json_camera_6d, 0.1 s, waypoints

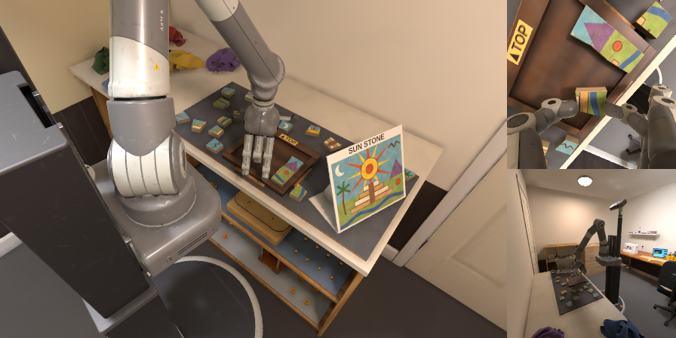R 20 -55 985, -4 70 71, -15 70 -70, 37, tips 0 -32 158, 30 104 173, 0 28 160, -30 96 176. Base. Camera 1570, 3 -67 -74
{"arm": {"position": [0.020, -0.055, 0.985], "rotation": [0.988, 0.132, -0.079, -0.149, 0.703, -0.695], "gripper": 0.037, "thumb": [0.000, -0.032, 0.158], "index": [0.030, 0.104, 0.173], "middle": [0.000, 0.028, 0.160], "ring": [-0.030, 0.096, 0.176]}, "base": [0.000, 0.000, 0.000]}

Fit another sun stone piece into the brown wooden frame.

{"arm": {"position": [0.035, -0.037, 0.975], "rotation": [0.893, 0.350, -0.282, -0.447, 0.621, -0.644], "gripper": 0.022, "thumb": [0.000, -0.028, 0.156], "index": [0.030, 0.108, 0.170], "middle": [0.000, 0.022, 0.157], "ring": [-0.030, 0.096, 0.176]}, "base": [0.000, 0.000, 0.000]}
